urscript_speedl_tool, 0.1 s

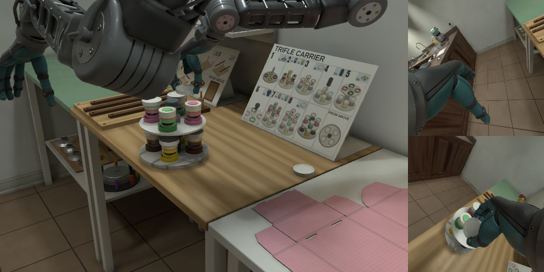R -50 313 1045, 0 100 0, -80 0 60, 50, tips 15 14 124, 25 78 125, 6 79 125, -11 43 56. L -371 269 832, 0 100 0, 87 0 -50, 96, tips 15 12 123, 21 -106 124, 4 -106 125, -13 -107 122. Base. Camera 551, 0 40 92, 100 1 0

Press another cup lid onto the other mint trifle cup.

speedl(in_tool([0.030, 0.143, -0.001, 0.03, 0.02, -0.54]), a=5) # right
rq_move(162) # right
set_thumb([0.000, 0.000, 0.000]) # right
set_index([0.000, 0.000, 0.000]) # right
set_middle([0.000, 0.000, 0.000]) # right
set_ring([0.000, 0.000, 0.000]) # right
speedl(in_tool([0.000, 0.000, 0.000, 0.00, 0.00, 0.00]), a=5) # left
rq_move(0) # left
set_thumb([0.000, 0.000, 0.000]) # left
set_index([0.000, 0.000, 0.000]) # left
set_middle([0.000, 0.000, 0.000]) # left
set_ring([0.000, 0.000, 0.000]) # left
set_base([0.000, 0.000, 0.00])
